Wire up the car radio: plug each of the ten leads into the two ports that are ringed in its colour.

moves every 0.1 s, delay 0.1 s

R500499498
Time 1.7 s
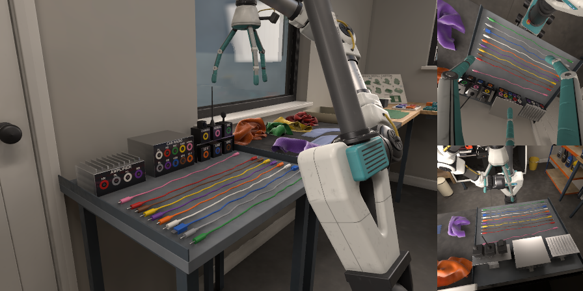C515 R520511480500600500428500431175t500404700i583548700m417548700e595481504

Rt500506500i495497500m505497500
Rt500512500i490494500m510494500
Rt500512500i490494500m510494500
Rt500511500i491495500m509495500
Rt500511500i490495500m510495500
Rt500511500i491495500m509495500
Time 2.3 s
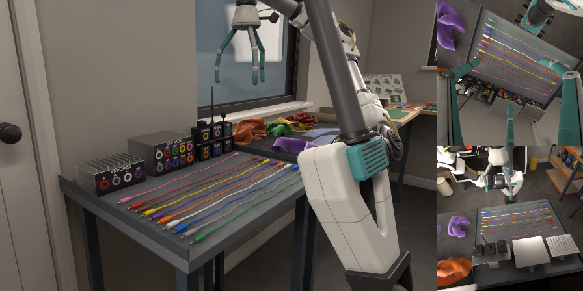C515 R520511480500600500428500431151t500418700i571541700m429541700e595481504

Rt500511500i491495500m509495500
Rt500511500i491494500m509494500
Rt500511500i491494500m509494500
Rt500511500i490494500m510494500
Rt500511500i490495500m510495500
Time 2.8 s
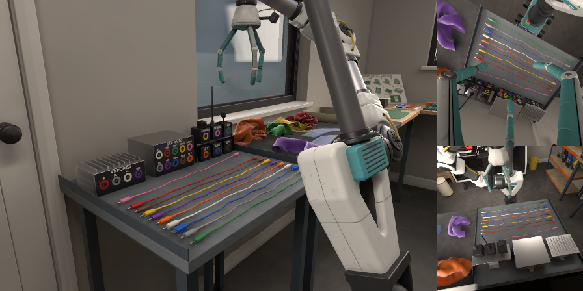C515 R520511480500600500428500431112t500439700i555531700m445531700e595481504

Rt500511500i490495500m510495500
Rt500511500i490494500m510494500
Rt500512500i490494500m510494500
Rt500512500i490494500m510494500
Rt500512500i490494500m510494500
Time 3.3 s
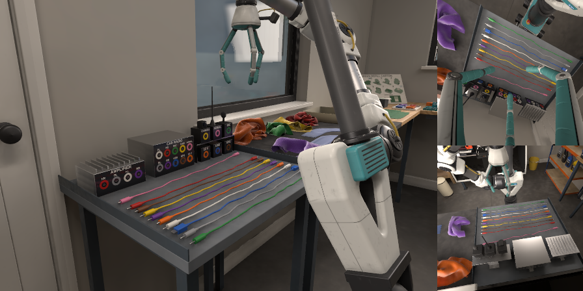C515 R520511480500600500428500431079t500455700i541523700m459523700e595481504

Rt500512500i489494500m511494500
Rt500513500i489494500m511494500
Rt500513500i489494500m511494500
Rt500512500i489493500m511493500
Rt500506500i491494500m509494500
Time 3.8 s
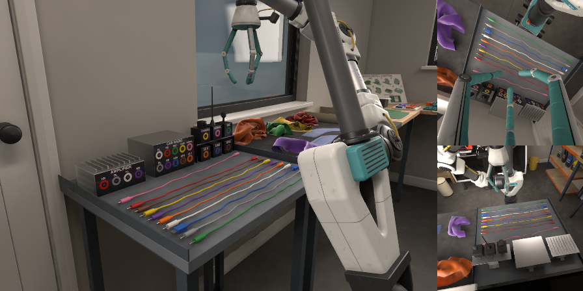C515 R520511480500600500428500431036t500478700i522513700m478513700e595481504

Rt500503500i495497500m505497500
Rt500505498i494497498m506497498
Rt500501500i499500500m501500500
hold
hold
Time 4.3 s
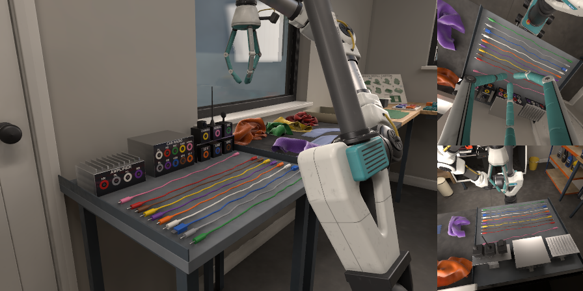C515 R520511480500600500428500431021t500483700i515509700m485509700e595481504

Rt500499500
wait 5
R500498497
hold
hold
hold
hold
B497502501
B488508504
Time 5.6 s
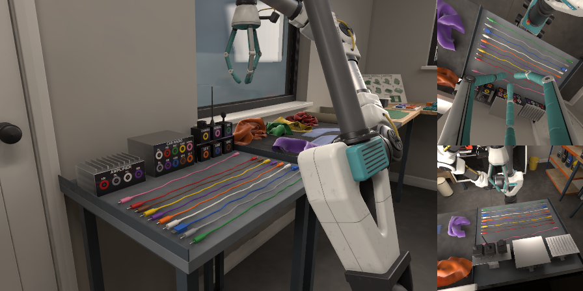C515 R520511479500600500428500431021t500483700i515509700m485509700e595481503

B475516507
B463523510
B455528512
B450532514
B447533515
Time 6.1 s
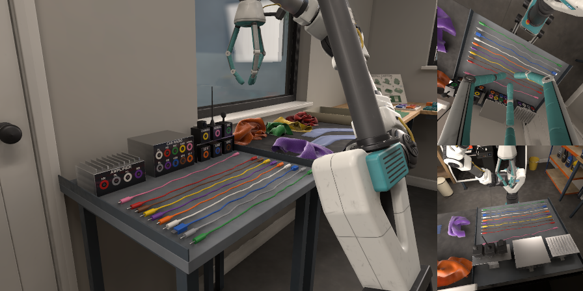C515 R521511457500600500430500429021t500483700i515509700m485509700e594480480

B448531515
B453527514
B461523511
B472517508
B484510505
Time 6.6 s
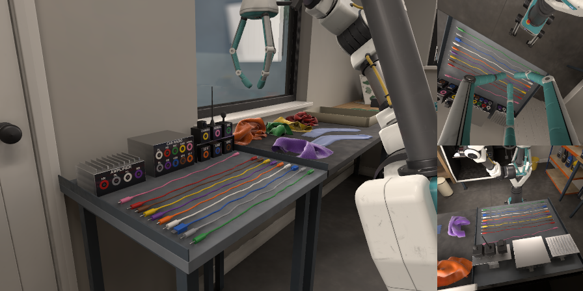C515 R523511427500600500433500426021t500483700i515509700m485509700e596481458

hold
hold
hold
hold
hold
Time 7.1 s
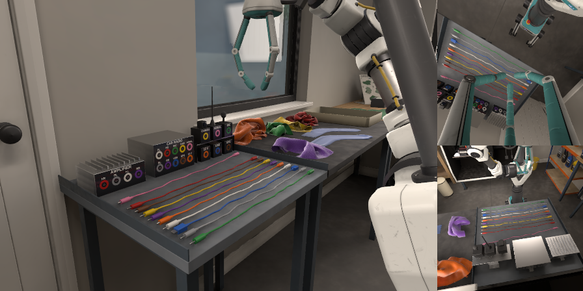C515 R525511424500600500434500425021t500483700i515509700m485509700e597481454

hold
hold
hold
hold
hold
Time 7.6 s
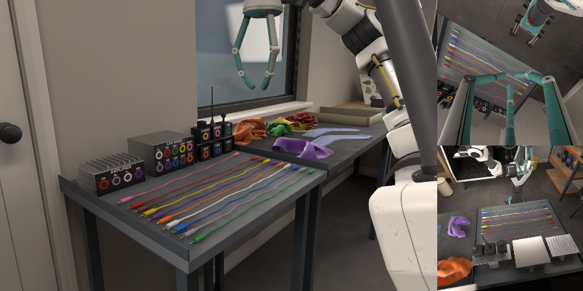C515 R524511423500600500434500425021t500483700i515509700m485509700e596481454

hold
R499500498500499500500
R498501499500497500500
R495502499499493501500
R493503500498490501500
R490505500498487502500e495506506
R488506500497484502500e495506506
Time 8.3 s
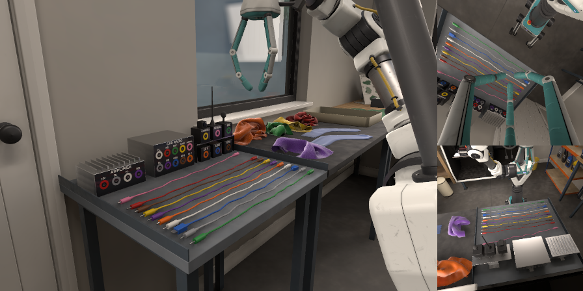C515 R522512423499600498442498418021t500483700i515509700m485509700e595482455

R486508500497481502500e494507506
R484509501497477503500e491510508
R481511502497475504500e490511509
R479512501496472505500e489512510
R478513501496470506500e489513511
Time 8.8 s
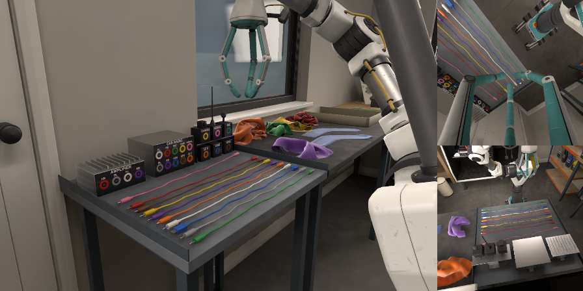C515 R514517424496600492473491404021t500483700i515509700m485509700e591485457

R476515501496468507500e488515512
R475517503496466508500e488516512
R474517502497464509500e487518512
R473518502497463510500e486519512
R472519502497462511500e486521513
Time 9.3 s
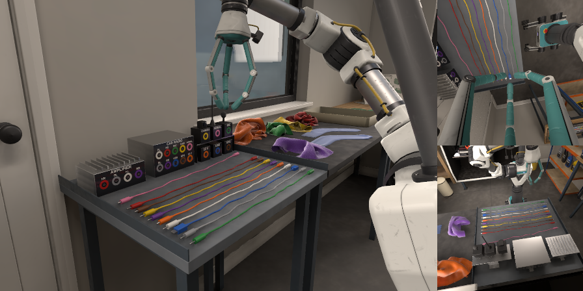C515 R504523425492598484520486403021t500483700i515509700m485509700e587490461

R471520503497461512500e487520512
R471521503498460514500e487522513
R471522503499460515500e487522512
R471523503500460516500e487523512
R471523503500461517500e488522511
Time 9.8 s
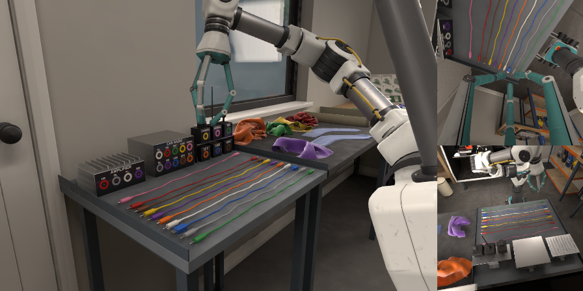C515 R490534426485595473577493436021t500483700i515509700m485509700e580500466

R472523502500461518500e488523511
R473523502501462518500e488525511
R474524503502463519500e488525510
R474524503503464519500e489524510
R475523503503466519500e489523509
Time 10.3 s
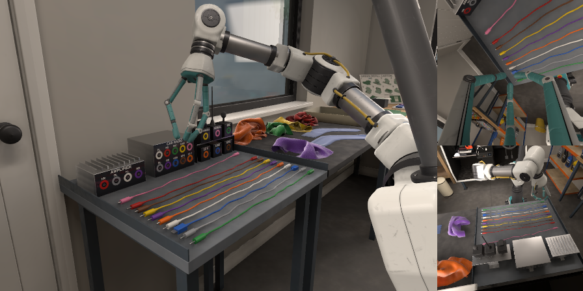C515 R477544427479591463598518488021t500483700i515509700m485509700e575509470

R477521502503467519500e490524508
R479521502504469519500e490524508
R479522503504471519500e492524508
R481520502504474518500e494522507
R483519502504476517500e494520506
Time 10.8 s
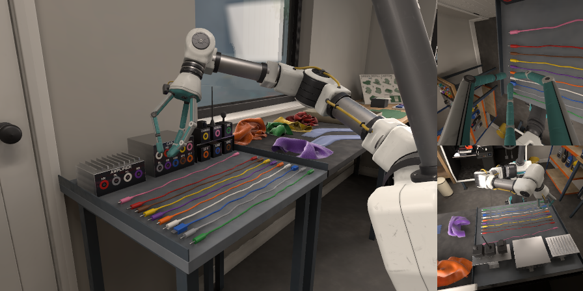C515 R468552428473586457586541529021t500483700i515509700m485509700e572516472

R484518503504478516500e493518505
R486516502504480514500e494518504
R488514501504482513500e493515503
R489513501504485512500
R490511501504487510500
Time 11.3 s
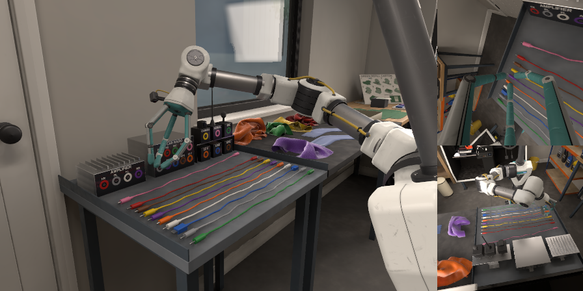C515 R461560430469583453562555556021t500483700i515509700m485509700e570523474

R493508500503490509500
R494507500503492506500
R496505499502494505500
R498502499
hold
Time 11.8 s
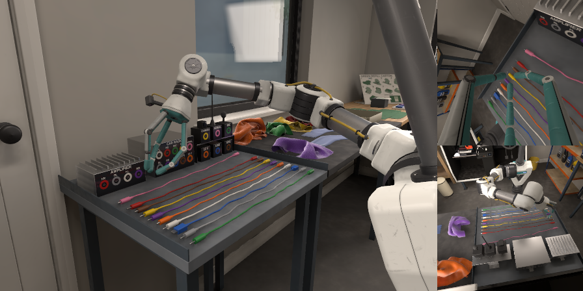C515 R458564430466581452547559566021t500483700i515509700m485509700e568528475

hold
hold
R501511498
R501524498e503512505
R501535498
R501536498
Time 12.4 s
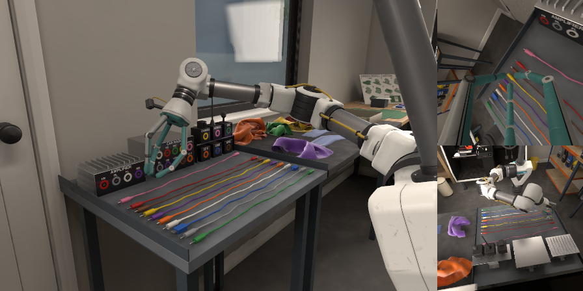C515 R458567430466581452546559566021t500483700i515509700m485509700e569529476

R501526498
hold
hold
R500499498
hold
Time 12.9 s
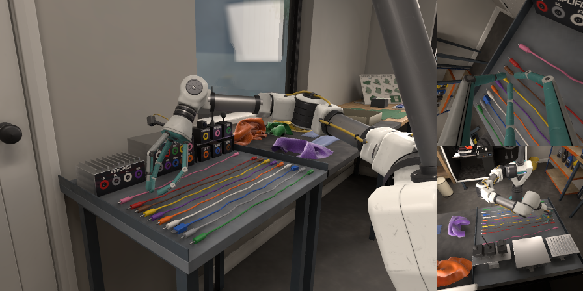C515 R458577430466581452546559566021t500483700i515509700m485509700e570534478

hold
hold
R494501490500503500500
R488504481500505500500
R486509476500507500500
R488513479501507500500
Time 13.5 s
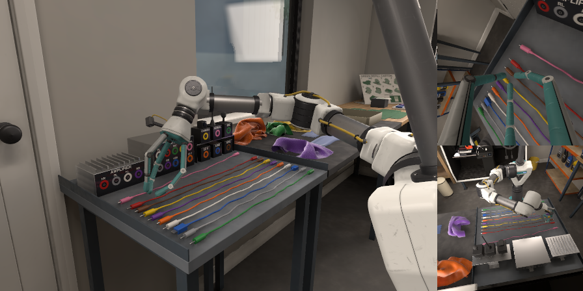C515 R456578428465581452548559565021t500483700i515509700m485509700e569534477

R493515487
R496515494500503501500
R499513498
R500511499
R500508499
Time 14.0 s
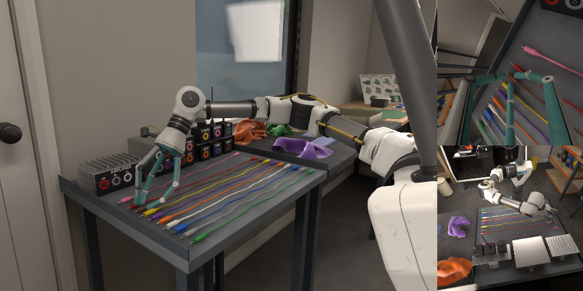C515 R453585423462581455552559561021t500483700i515509700m485509700e567536477

R500506498
hold
hold
Rm499503501
Rt500505500i496500501m504500501
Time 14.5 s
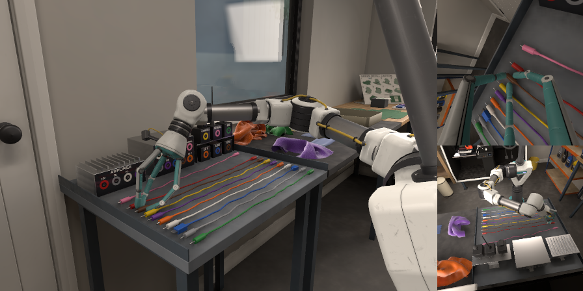C515 R453586423461580455552560561018t500483700i514506699m486506699e567537477

hold
Rt500505500i496500501m504500501
Rt500502500i498501500m502501500
Rt500503499i496500499m504500499
hold
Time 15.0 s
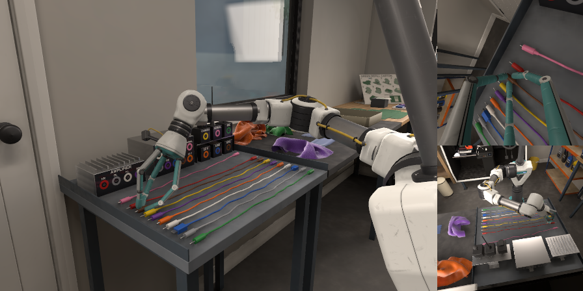C515 R453586423461580455552560561012t500487700i511504699m489504699e567537477

hold
hold
R500498498
R500494498
R500489498e497492497
R500483498e498490497
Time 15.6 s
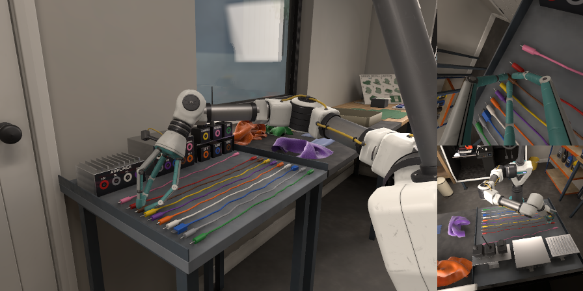C515 R453586423461581455552559561010t500489699i511505699m489505699e567536477

R499476496501500499500e495487494
R495472493502501498500
R486474482503501498500
R478480472503501498500
R476494470
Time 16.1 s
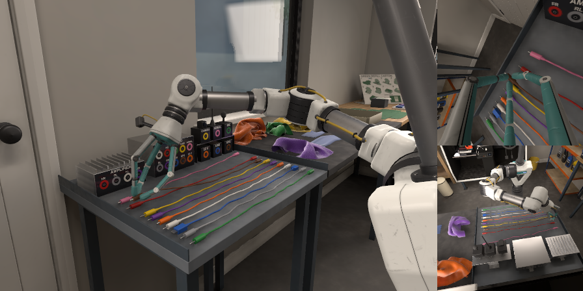C515 R450576419463582457554557562010t500489699i511505699m489505699e564530474

R479505475502501498500
R488511485
R495511492
R499508498
hold
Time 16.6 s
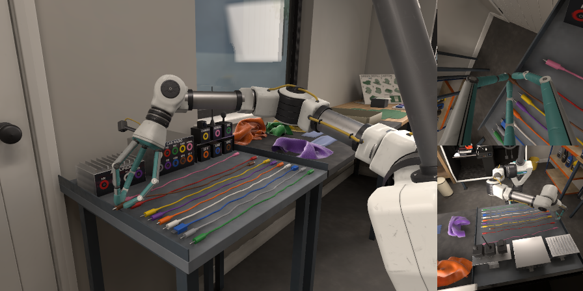C515 R443578412464584459555554563010t500489699i511505699m489505699e555528467

hold
hold
R502502501496500504500i498500500m502500500
R504504502492500508500i500501500m500501500
R506507504488500511500t500499500i501500500m499500500
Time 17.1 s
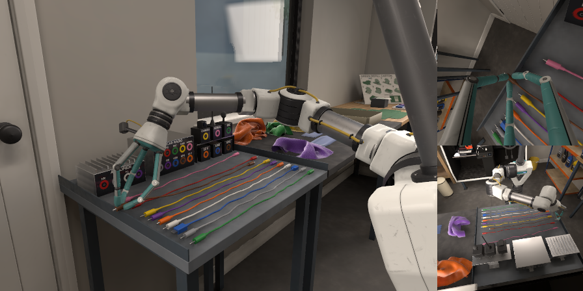C515 R444579412461581456553559561011t500489699i512505700m489505700e558531470

R506508503487500511500t500498500i501501500m498501500
R505508502487500511500t500498500i502501500m498501500
R504507501488500511500
R502505500491500508500
Rt500503499
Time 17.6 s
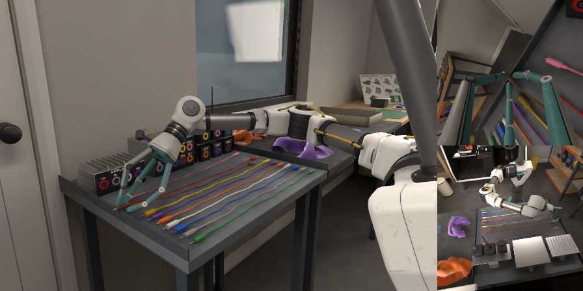C515 R445581413450565444543576549018t500484700i514506700m487506700e566544477

hold
Rt500502500i496500500m504500500
Rt500501500i494499500m506499500
Ri494498500
Rt500501500i495497500m505497500
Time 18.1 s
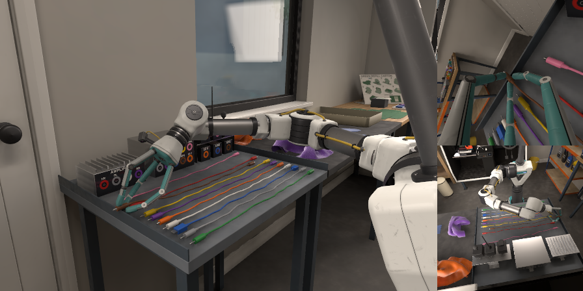C515 R445581413448563442541578547013t500483700i510506700m491505700e568548479

Ri499500499m505497499
Rt500505499i495497498m504497498
Rt500509497i492496496m506497497
Rm505497497
Rt500508498i494496498
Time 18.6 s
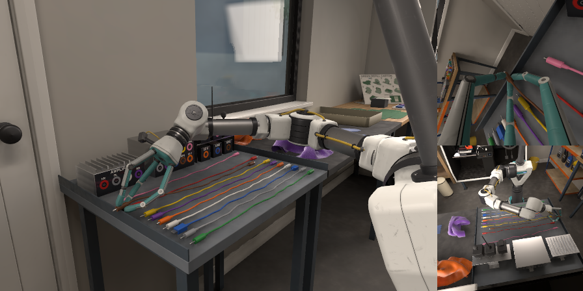C515 R445581412448563442541578547010t500483700i508505699m493504699e568548479

Rt500507498
Ri495495498
hold
Rt500510497i492494496m507495497
R501500499499500501500t500517494i483489492m515491493e502503501
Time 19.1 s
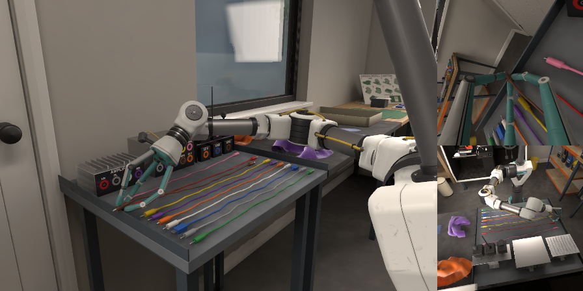C515 R445581412448563442541578547010t500483700i508504700m493504699e568548479

R501499500498500502500t500524491i475484487m524485488
R502496501496500503500t500524491
R501493501496500504500i477483487
Ri476486487m522490489
hold
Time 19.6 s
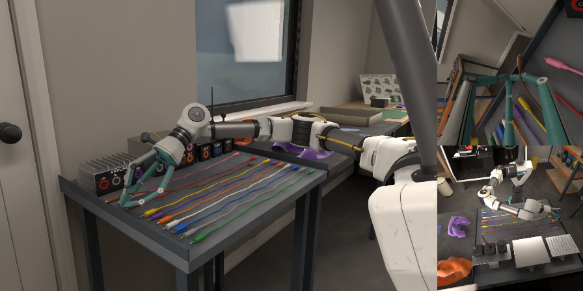C515 R445580413446558439538581543000t500491697i504501698m498498696e570549480

Rt500496503i501502502m498504503
R500498498t500499503i498500502m500503503
Rt500500502m501502502
Rt500505500i495496499m504500501
Rt500506500i493495499m505499500
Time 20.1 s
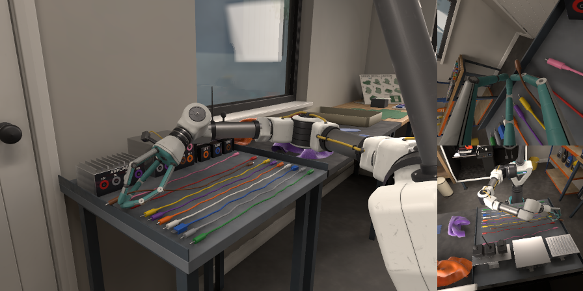C515 R445579413446557439538582543001t500489700i505504701m496500700e570550480

Rt500506500
Rt500507499
Rt500508499
Rt500509498i494496497
Rt500505498i492495496m507497497
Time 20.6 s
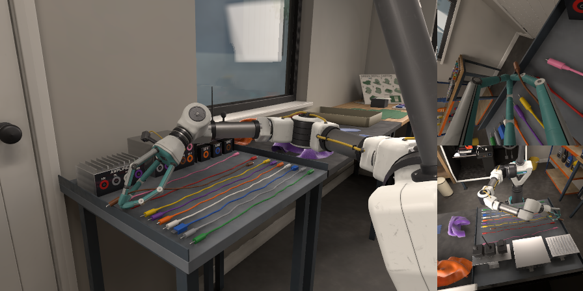C515 R445579413446557439538582543000t500494701i505504702m496502701e570550480

Rt500514494i481488491m518490492
Rt500521490i471483484m527484485
R501499499501500500500t500524489i468481482m531482483
R503498501506500497500t500512493i481488488m519489489
R506497504513500495500t500489498i505502496m495503496
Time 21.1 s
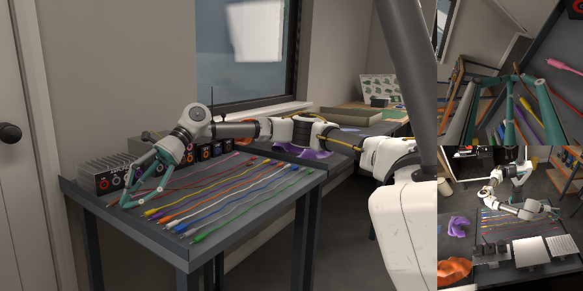C515 R445579413446559440538581545000t500496699i503503701m496502701e570549480

R510495507517501493500t500475500i522511498m479513498
R513496510519501492500t500475501i523513500m477515500
R515498513519502491500m482511502
R517499516519502491500
R519500517519502492500
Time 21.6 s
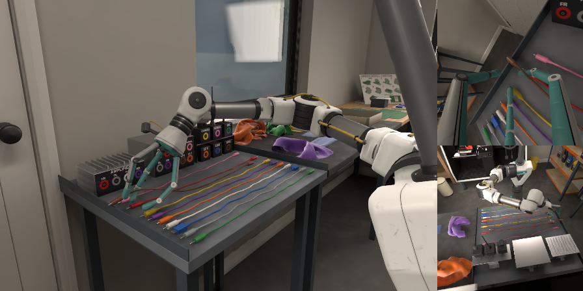C515 R451580419453578459547562563049t500468699i527515699m473516700e569532477

R520501518519502492500
R519503517519503492500
R517503515519503492500e498469487
R515504512519504492500
R512503510519504492500
